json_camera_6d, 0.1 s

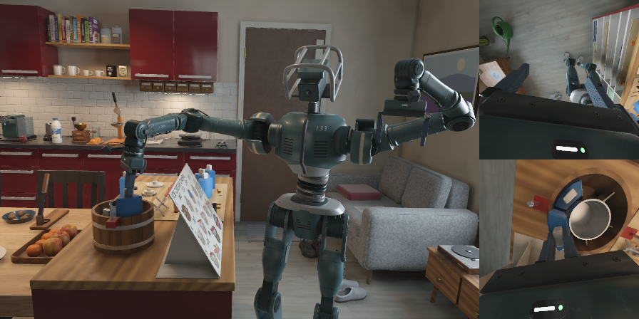R -374 106 1179, -16 98 12, -53 -19 83, 15. L 487 -59 1062, -3 98 20, -91 -11 40, 110. Base. Camera 564, 3 -98 -20
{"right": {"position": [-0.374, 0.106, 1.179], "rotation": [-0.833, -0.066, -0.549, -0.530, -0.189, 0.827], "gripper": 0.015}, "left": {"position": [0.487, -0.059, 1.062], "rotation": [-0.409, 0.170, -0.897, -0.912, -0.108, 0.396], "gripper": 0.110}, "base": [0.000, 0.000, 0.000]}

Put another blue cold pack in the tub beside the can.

{"right": {"position": [-0.374, 0.123, 1.182], "rotation": [-0.833, -0.067, -0.549, -0.530, -0.189, 0.827], "gripper": 0.000}, "left": {"position": [0.487, -0.059, 1.062], "rotation": [-0.409, 0.170, -0.897, -0.912, -0.108, 0.396], "gripper": 0.110}, "base": [0.000, 0.000, 0.000]}
